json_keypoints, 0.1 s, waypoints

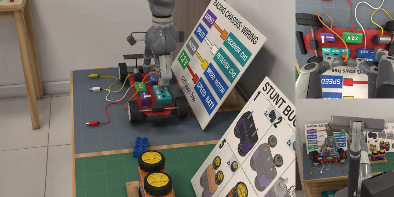R 757 -87 878, 0 0 -100, 31 95 0, 8, tips 0 -18 158, 30 95 176, 0 14 160, -30 95 176. Camera 191 -1081 1456, 40 77 -49, 89 -46 0
{"arm": {"points": [757.1, -86.6, 998.0, 752.8, -100.2, 878.0, 761.7, -73.2, 878.0], "thumb": [0.0, -17.9, 158.0], "index": [30.3, 94.8, 176.5], "middle": [0.0, 13.8, 159.9], "ring": [-30.3, 94.9, 176.0]}}

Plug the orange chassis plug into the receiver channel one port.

{"arm": {"points": [755.9, -86.7, 996.6, 751.2, -102.0, 876.6, 761.4, -71.4, 876.6], "thumb": [0.0, -19.4, 158.0], "index": [30.3, 95.1, 176.3], "middle": [0.0, 15.3, 159.9], "ring": [-30.3, 95.5, 175.8]}}
